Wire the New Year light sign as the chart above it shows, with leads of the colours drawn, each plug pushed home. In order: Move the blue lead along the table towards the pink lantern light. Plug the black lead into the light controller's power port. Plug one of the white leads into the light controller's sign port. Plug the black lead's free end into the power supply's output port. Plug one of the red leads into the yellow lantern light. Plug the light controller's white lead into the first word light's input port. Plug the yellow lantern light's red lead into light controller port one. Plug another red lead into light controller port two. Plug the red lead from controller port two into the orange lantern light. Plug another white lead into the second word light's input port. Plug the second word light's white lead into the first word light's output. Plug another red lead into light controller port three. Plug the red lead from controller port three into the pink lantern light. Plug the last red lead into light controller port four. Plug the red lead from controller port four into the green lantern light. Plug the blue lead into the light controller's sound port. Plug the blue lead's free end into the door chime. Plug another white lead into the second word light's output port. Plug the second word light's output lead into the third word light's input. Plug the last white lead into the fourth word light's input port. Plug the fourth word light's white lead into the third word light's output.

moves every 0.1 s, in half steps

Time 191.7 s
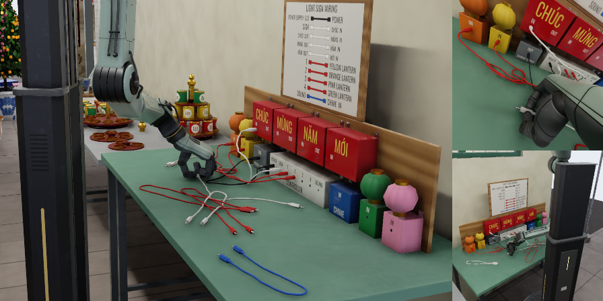C513 R479635722499599516600500507000t523542628i525567630m508552586r486548576e432546629

R499478496500508502500
R503456490500516502500
R508442485503524504500
R513440480503532506500i500496498m500500499r500501499
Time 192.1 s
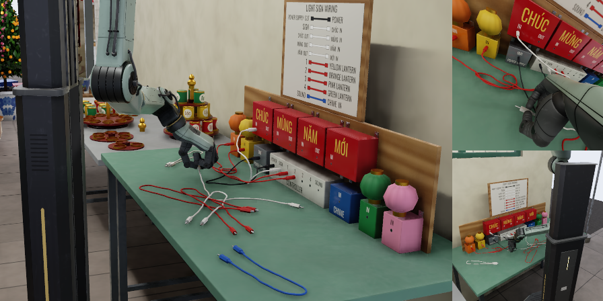C513 R481625720499598517600502493000t523543628i525567630m508552586r487549576e432546627

R519442475501536504500t500504499
R523446474501536504500t500505499i501495498m500500498
R525452474503536506500i501494498r500500499
R527456474503538504500t500506498i501493497
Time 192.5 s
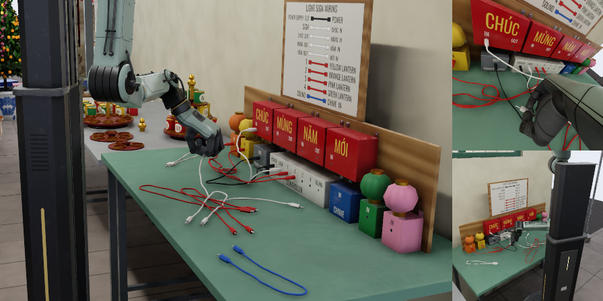C513 R486613714500598520594506466000t523543628i525567631m508552584r486549575e430546627

R529460476503538504500t500507497i501492496m500500499r500500499
R533464479503538504500t501508497i502492496r500500499
R540468482503538504500t501509496i502491495m500500499r500500499
R545470487504538501500
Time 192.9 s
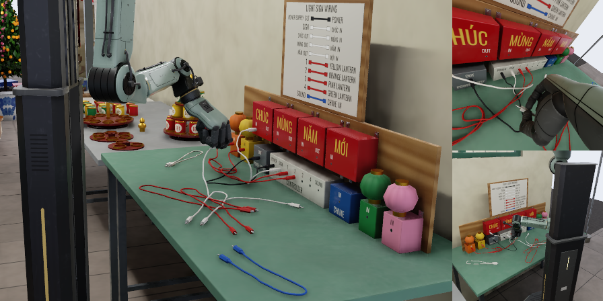C513 R493606710504597522580510441000t523544628i525567631m508552583r487549574e430547632

R547476491504538501500t500510496i501489494m500500499r500500499
R552480494504538501500
R556484498504538501500t501511495i503488493m500500499r500500499
R561488503504538501500
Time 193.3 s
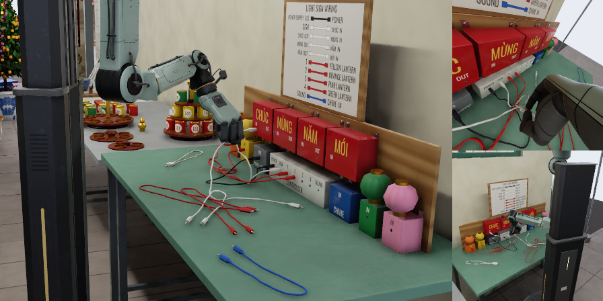C513 R505602709509597525560515421000t523544629i526567632m508552582r487549573e432548642

R564492507502536502500t501511494i503487492m500500498r500501499
R566496511502534500500
R569500514504528499500t501513493i498487491r500501499
R567502516502520500500
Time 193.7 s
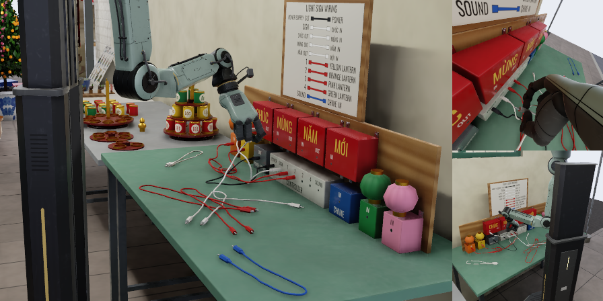C513 R520601711513596525540518410000t522544629i531564630m508552580r486550572e441548655

R557502516t503515492i496488492m500501499r500500499
R546502513500502498500
R525502506t504516491i500485490r500500499
hold
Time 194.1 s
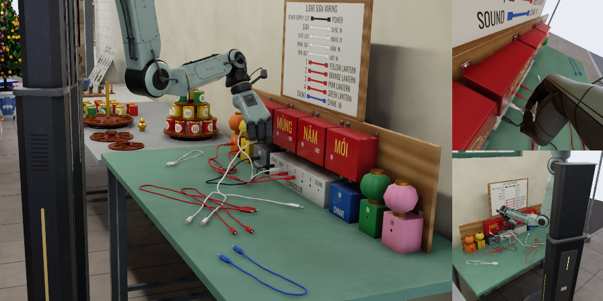C513 R529602714514596524537517409000t522544629i525566631m508553580r486550571e448547662

Rm500500499r500500498
Rt504514493i503487492m500500497r500501497
Rt503510495i502490494
Rm500501497
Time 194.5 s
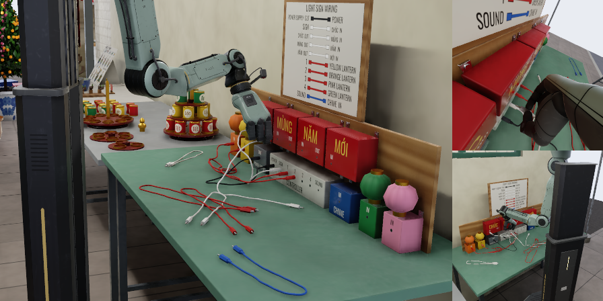C513 R528602714515596524538517409000t522544629i525566631m508553577r486551568e448547662

hold
Rt503510495
hold
R502500500
R508500503
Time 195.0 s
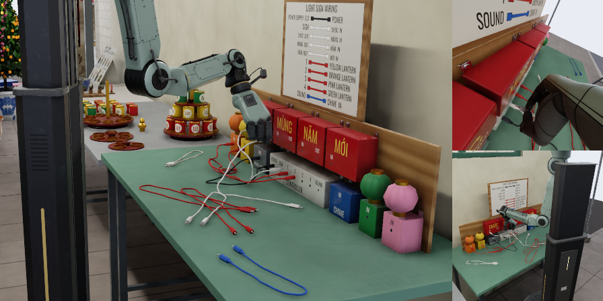C513 R529602714515596524538517409000t522544629i525566631m508554575r486551568e448547662

R515502508
R517502508
R515502506
R511500504
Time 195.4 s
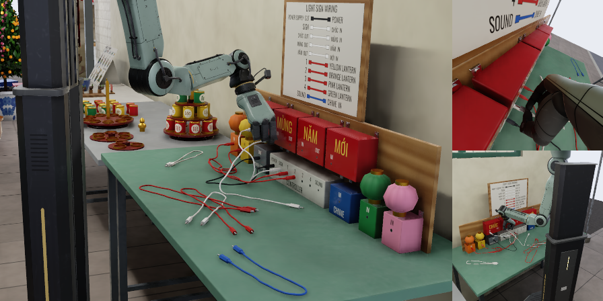C513 R532602715515596524538517409000t522544629i525566631m508554575r486551568e450546664

R508500503
R507500503
R507500503
hold
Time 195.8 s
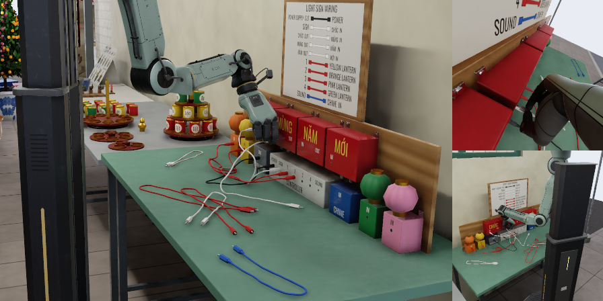C513 R533602716515596524538517409000t522544629i525566631m508554575r486551568e451546665

R502500502
Rt504512494i503488492
Rt504514493i503486491
Rt503516491i502484489
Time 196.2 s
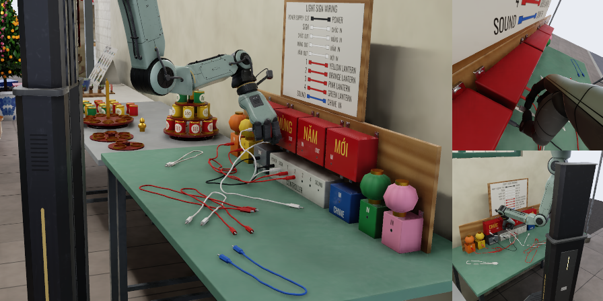C513 R533602716515596524537517409000t523544629i527566632m508554575r486551568e451546665

Rt503518490i501481487
Rt504520489i503480486
R502500500t505519489i504481487
R504498499t505520488i505480486
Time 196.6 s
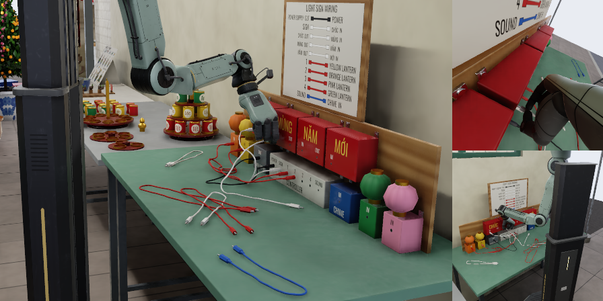C513 R534602716515596524538517409000t522544629i525566631m508554575r486551568e451546665

R506498501t505521488
R508498503
R509498505
R511498506
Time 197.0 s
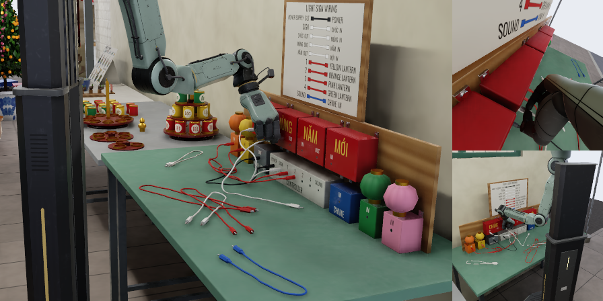C513 R535602716515596524538517409000t522544629i525566631m508554575r486551568e452546666

R511498504
R513498506
R515498506
R515496508
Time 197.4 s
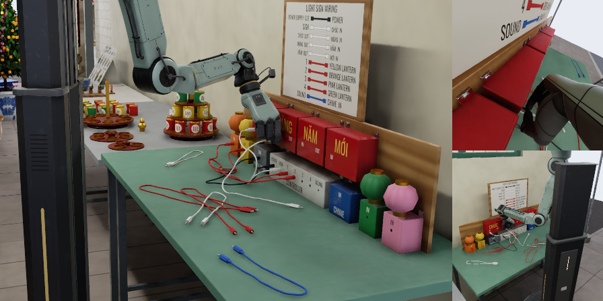C513 R535601716515596524538517409000t521545629i525566631m508554575r486551568e453546667

R518498510
R520502511
R518500510
R513494506t505520488
